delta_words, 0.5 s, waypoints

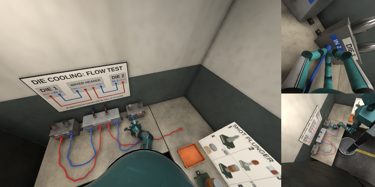R -60 795 396, -23 38 90, 79 -47 40, 2, tips 0 -12 152, 3 2 147, -12 7 152. Base. Camera 851, 0 73 68, 100 0 0

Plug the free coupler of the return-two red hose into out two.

R right 12 up 23 near 20 cw 2 open 29t500488501i517510505m491505500 B500500500
